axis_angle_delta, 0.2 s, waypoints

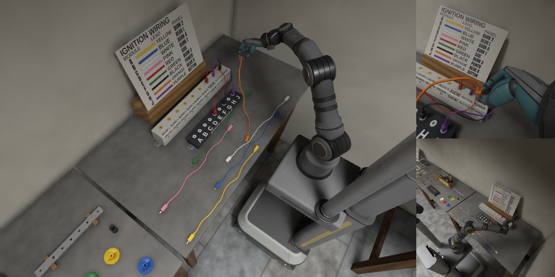R 570 -211 1087, 21 46 -86, 97 -2 23, 2, tips 13 29 104, 14 48 105, 6 38 52. Base. Camera 149 630 1873, 31 -43 -85, -81 -59 1

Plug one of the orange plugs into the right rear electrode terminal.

position: 4.5 4.6 -0.5; rotation: 0.91 0.40 0.13 11.4; gripper: 0.0; thumb: 0.3 2.2 -0.9; index: 0.3 -2.1 -1.0; middle: 0.0 0.0 0.0
base: 0.0 0.0 0.0
